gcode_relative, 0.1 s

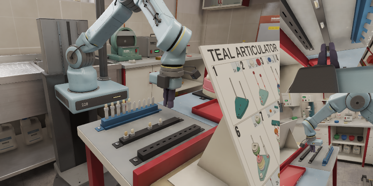R 633 53 72, -1 0 -100, -100 0 1, 7. Base. Camera 997 -348 283, -75 58 -32, 61 79 1

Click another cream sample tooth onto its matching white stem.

G91 G1 X-8.4 Y-4.9 Z7.7 A0.0 B0.0 C0.0 S0.5
